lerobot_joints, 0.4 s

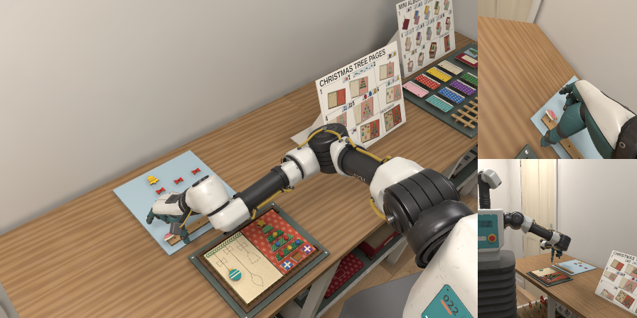R joints -21 63 109 20 -65 78, 377 -529 62, 0 0 -100, 67 -75 0, 69, tips 15 -10 124, 15 104 124, 6 43 75, -10 40 66, -22 39 60. Torso joints 365. Base. Camera 514 134 1008, -30 -64 -71, -94 34 9
{"j1.pos": -20.9, "j2.pos": 63.1, "j3.pos": 109.2, "j4.pos": 20.5, "j5.pos": -65.2, "j6.pos": 78.2, "grip.pos": 72, "thumb_x.pos": 15.1, "thumb_y.pos": -10.3, "thumb_z.pos": 123.6, "index_x.pos": 15.1, "index_y.pos": 104.1, "index_z.pos": 124.2, "middle_x.pos": 6.0, "middle_y.pos": 43.2, "middle_z.pos": 74.6, "ring_x.pos": -9.8, "ring_y.pos": 39.8, "ring_z.pos": 65.9, "little_x.pos": -21.6, "little_y.pos": 38.8, "little_z.pos": 59.5, "t1.pos": 365.0, "forward.pos": 0.0, "left.pos": 0.0, "turn_left.pos": 0.0}

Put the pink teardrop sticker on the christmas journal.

{"j1.pos": -23.8, "j2.pos": 70.6, "j3.pos": 108.8, "j4.pos": 31.6, "j5.pos": -64.5, "j6.pos": 82.4, "grip.pos": 37, "thumb_x.pos": 15.7, "thumb_y.pos": 11.4, "thumb_z.pos": 113.6, "index_x.pos": 16.2, "index_y.pos": 76.9, "index_z.pos": 107.3, "middle_x.pos": 5.9, "middle_y.pos": 43.2, "middle_z.pos": 74.9, "ring_x.pos": -9.8, "ring_y.pos": 39.9, "ring_z.pos": 65.8, "little_x.pos": -21.4, "little_y.pos": 38.7, "little_z.pos": 59.5, "t1.pos": 365.0, "forward.pos": 0.1, "left.pos": 0.0, "turn_left.pos": 0.0}
